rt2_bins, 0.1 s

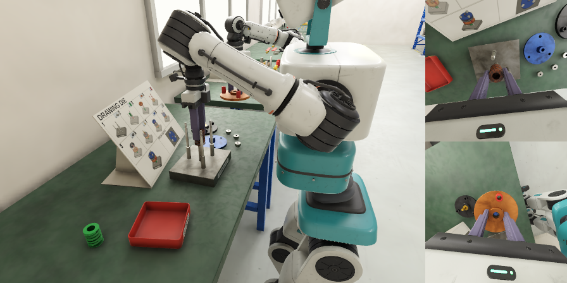R 349 -341 1060, 0 0 -100, -83 56 0, 44. L 416 -55 987, 0 0 -100, -7 -100 0, 39. Base. Camera 112 724 1394, 28 -84 -47, -96 -29 -5

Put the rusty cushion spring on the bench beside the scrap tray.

0 128 128 128 128 128 128 188 128 127 143 128 128 128 255 128 128 128
